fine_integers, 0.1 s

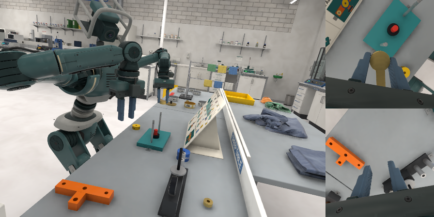R 331 -332 231, 0 1 -100, 48 88 1, 32. L 360 102 193, 15 -31 -94, -90 -43 0, 35. Base. Camera 571 -902 448, -19 94 -28, 97 23 11
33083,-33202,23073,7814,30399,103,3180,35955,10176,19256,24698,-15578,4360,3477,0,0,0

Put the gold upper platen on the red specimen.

33086,-33203,23069,7813,30396,111,3180,36034,6509,20152,26989,-12016,4901,2535,-2,-1,0
